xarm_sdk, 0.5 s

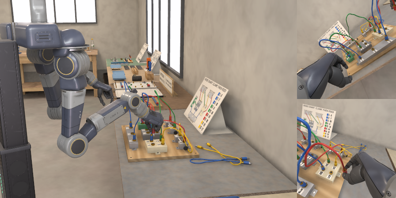R 484 -120 1009, 19 42 -89, 92 -38 2, 2, tips 12 35 124, 16 59 126, 7 45 62, -10 43 56, -22 42 51. L 460 328 1042, 13 -6 -99, -90 42 -14, 14, tips 15 -27 124, 15 -68 126, 7 -44 74, -10 -41 65, -21 -39 59. Base. Camera -307 -1340 1524, 52 82 -25, 85 -53 -1
right.set_servo_cartesian([484.2, -119.9, 1009.0, 178.8, -27.5, 68.2])
right.set_gripper_position(14)
right.move_thumb(12.5, 35.2, 123.9)
right.move_index(15.5, 58.7, 126.0)
right.move_middle(6.6, 44.9, 62.1)
right.move_ring(-9.9, 42.9, 55.6)
right.move_little(-22.0, 42.1, 50.5)
left.set_servo_cartesian([460.1, 328.4, 1041.5, -171.9, 0.0, -115.0])
left.set_gripper_position(122)
left.move_thumb(15.2, -27.0, 124.4)
left.move_index(15.0, -68.0, 125.6)
left.move_middle(6.7, -43.7, 74.3)
left.move_ring(-9.8, -40.6, 65.5)
left.move_little(-21.2, -39.1, 59.4)
base.move(0.0, 0.0, 0.0)

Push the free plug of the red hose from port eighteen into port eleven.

right.set_servo_cartesian([519.8, -64.2, 961.2, 180.1, -46.4, 59.6])
right.set_gripper_position(0)
right.move_thumb(18.9, 66.2, 109.9)
right.move_index(22.0, 27.5, 109.9)
right.move_middle(6.5, 45.0, 62.1)
right.move_ring(-10.0, 43.1, 55.5)
right.move_little(-21.7, 42.4, 50.6)
left.set_servo_cartesian([460.2, 328.3, 1041.5, -171.9, 0.0, -115.0])
left.set_gripper_position(126)
left.move_thumb(15.1, -27.1, 124.4)
left.move_index(14.8, -68.1, 125.6)
left.move_ring(-9.8, -40.7, 65.1)
left.move_little(-21.0, -39.4, 59.3)
base.move(-0.1, 0.0, 0.0)
